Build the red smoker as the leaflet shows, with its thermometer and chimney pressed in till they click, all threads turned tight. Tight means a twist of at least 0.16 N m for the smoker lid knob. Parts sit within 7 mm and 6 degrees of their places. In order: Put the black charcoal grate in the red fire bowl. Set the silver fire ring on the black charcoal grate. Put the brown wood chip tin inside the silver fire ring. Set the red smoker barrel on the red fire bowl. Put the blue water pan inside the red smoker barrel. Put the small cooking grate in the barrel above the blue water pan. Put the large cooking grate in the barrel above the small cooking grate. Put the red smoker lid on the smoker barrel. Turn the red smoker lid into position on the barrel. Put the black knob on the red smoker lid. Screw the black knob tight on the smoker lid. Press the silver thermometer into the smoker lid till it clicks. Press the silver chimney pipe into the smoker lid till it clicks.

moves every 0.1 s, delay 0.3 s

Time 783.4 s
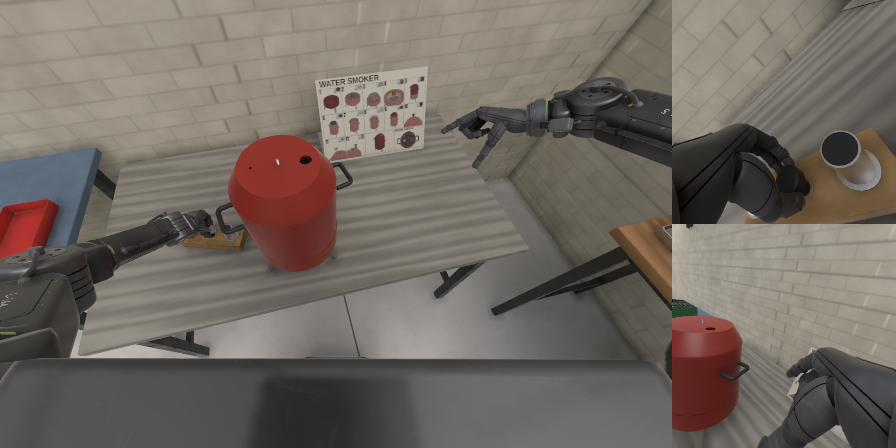C560 R565599356445582483444479580059t513491604i513588604m505536562r492534555l482532550e619547276 L398687356500600500523500403025t513481604i520443605m505443605r491465547l482465543e399591279 E500559

L500454515
L500447525e490470512
L501442527500499499500e491468512
L501437523500498500500e489467508
L501434515500497500500t500489498m500506498r500499500e485466499
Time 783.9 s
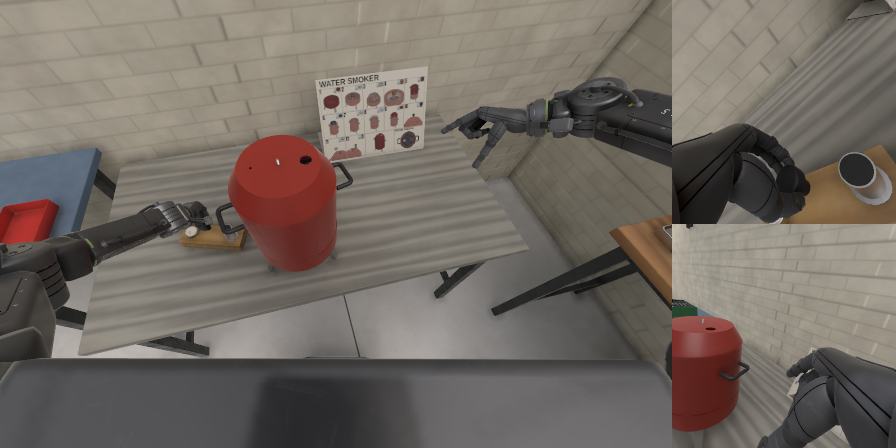C560 R565599356445582483444479580059t513491604i513588604m505536562r492534555l482532550e619547277 L398674360500600500523500403025t513481604i520443605m505443605r491465547l482465543e392583280 E500559

L500432508500497500500t500488497i499507498m500506497
L500431504500497499500t501486497i499508498m500507497
L500431503500497500500
L500431503500497500500i499507498
L501431503500497500500
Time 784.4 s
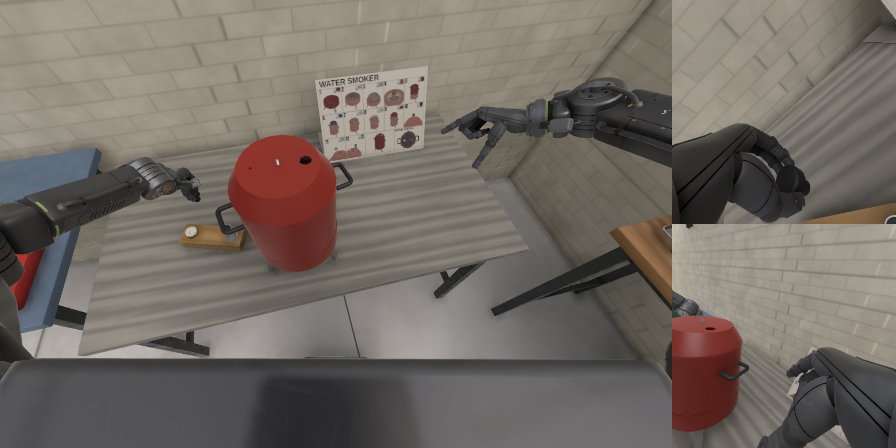C560 R565599355445582483444479580059t513491604i513588604m505536562r492534555l482532550e619547276 L398648368500600500527500404024t512481604i520444605m505443605r491464547l482465543e386569279 E500559

L504432502500496500500
L507432500500496500500e496476500
L514434498500496500500
L522436496500496500500
L533443493500495499500
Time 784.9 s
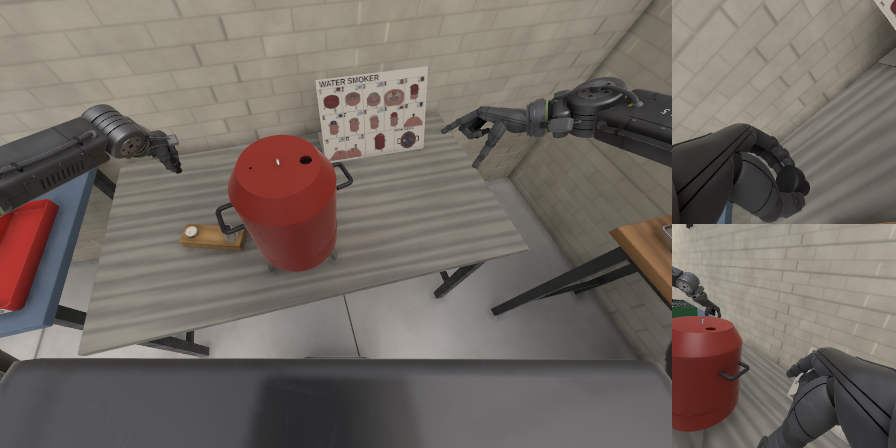C560 R565599356445582483444479580059t513491604i513588604m505536562r492534555l482532550e619547276 L399622369500600500531501405024t512481604i520444605m505443605r491464547l482465543e382561276 E500559

L543450490500495500500
L552461486499495500500e509485516
Re498500502 L559472484499495500500e513479520
L563482482500496500500e516474522
L565490481500496500500e521470526
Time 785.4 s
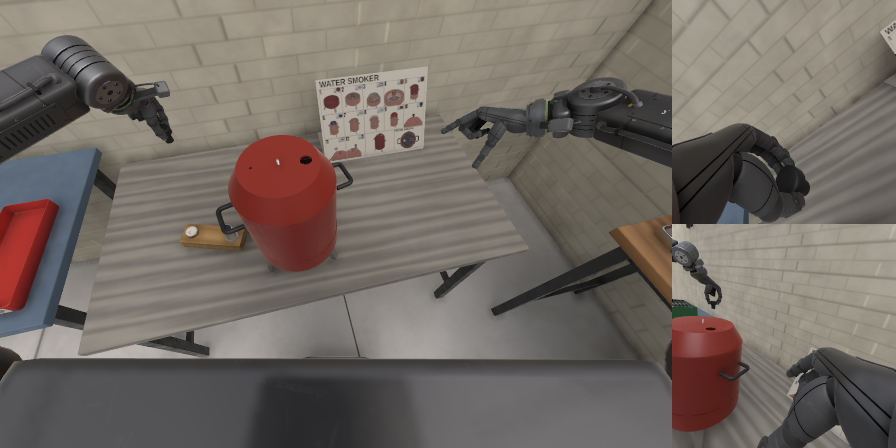C560 R565599356445582483444479580059t513491604i513588604m505536562r492534555l482532550e619547276 L411595367500600501538501407024t512481604i520444605m505443605r491464547l482465543e383552279 E500559

L566495480500496500500e527462528
L566498479499496499500e534457530
L565499479499496500500e540456530
L563499479500496500500e545456528
L561499480500497500500e550459526
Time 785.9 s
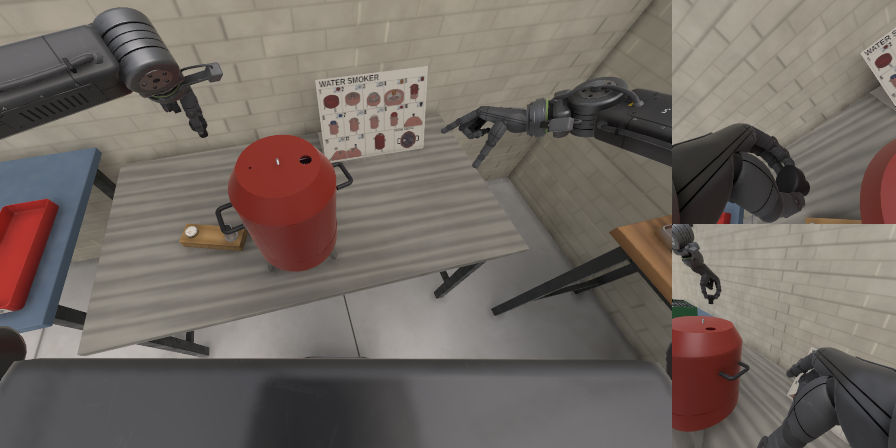C560 R565599356445582483444479580059t513491604i513588604m505536562r492534555l482532550e619547276 L435589361500600501543501410024t512481604i520444605m505443605r491464547l482465543e389542287 E500559

L557500481500497500500e552460522
L546499485e547466516
L533499488499498500500e538474510
L518499493e523485505
Le511493502
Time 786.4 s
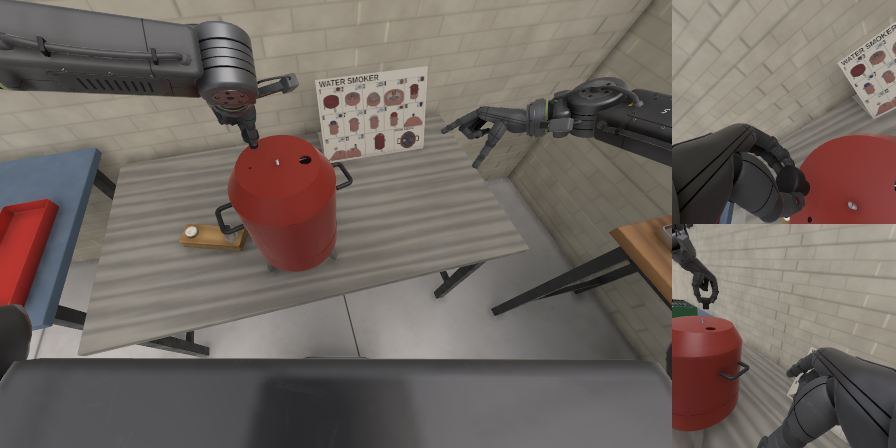C560 R565599355445582483444479580059t513491604i513588604m505536562r492534555l482532550e618546276 L464589352499600501548501412024t512481604i520444605m505443605r491464547l482465543e411521299 E500559

L501499498500500499500
hold
hold
hold
hold
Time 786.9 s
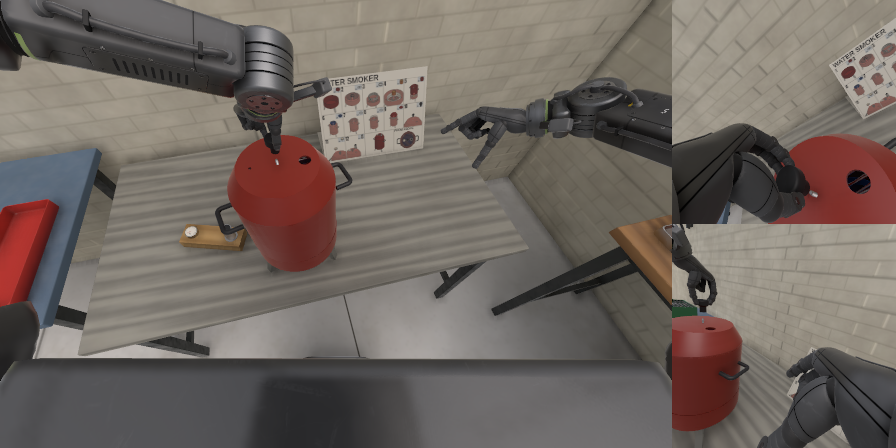C560 R565599356445582483444479580059t513491604i513588604m505536562r492534555l482532550e618547276 L470589350500600500549500413024t512481604i520444605m505443605r491464547l482465543e417516300 E500559

Lt503486496m500506498
hold
hold
hold
hold
Lt500486497
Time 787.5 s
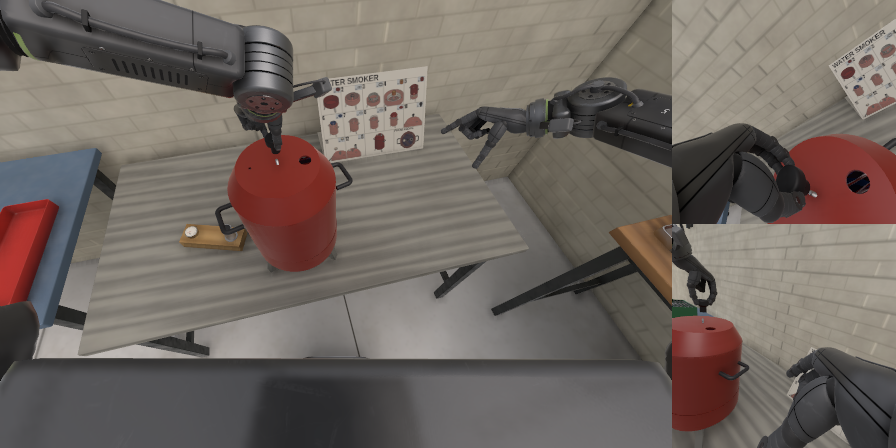C560 R565599356445582483444479580059t513491604i513588604m505536562r492534555l482532550e618547276 L470589350500600500549500413024t514480604i520444605m505443605r491464547l482465543e417517300 E500559

hold
hold
hold
hold
hold
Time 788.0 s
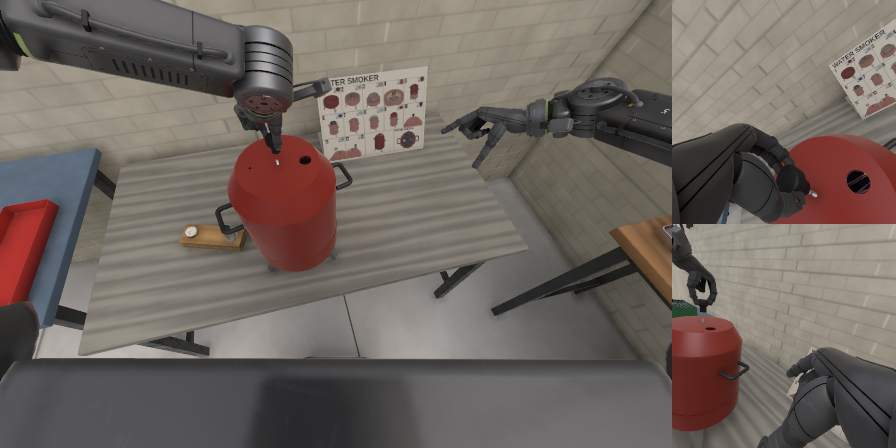C560 R565599355445582483444479580059t513491604i513588604m505536562r492534555l482532550e618547276 L470589350500600500549500413024t513480604i520444605m505443605r491464547l482465543e417517300 E500559

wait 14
L496504499499500499500e500500500
L494509499
L495513499498500499500e502500501
L496513499499500499500e505499502
L498509499
hold
hold
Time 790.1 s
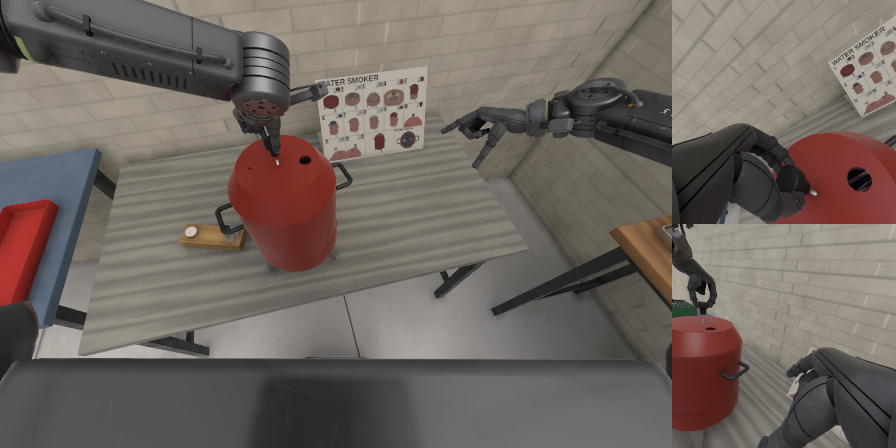C560 R565599356445582483444479580059t513491604i513588604m505536562r492534555l482532550e618547276 L469591350501600499549499413024t513480604i520444605m505443605r491464547l482465543e416517300 E500559

hold
hold
L499500499
hold
L498500499
L498500499
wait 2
